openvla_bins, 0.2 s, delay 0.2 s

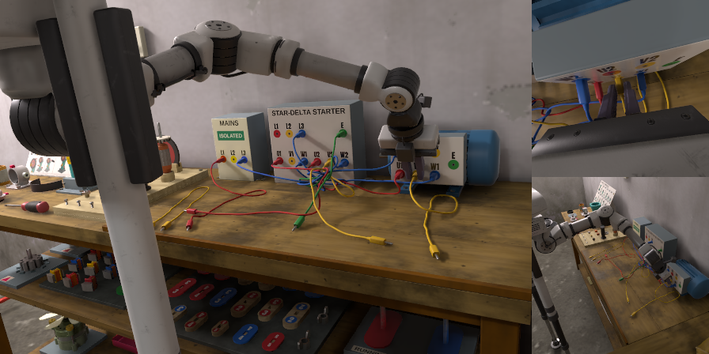R 327 -9 962, 35 69 64, 85 5 -52, 14. Base. Camera 343, -11 -96 -26

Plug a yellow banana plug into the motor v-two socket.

126 125 125 129 129 128 54 128 128 128
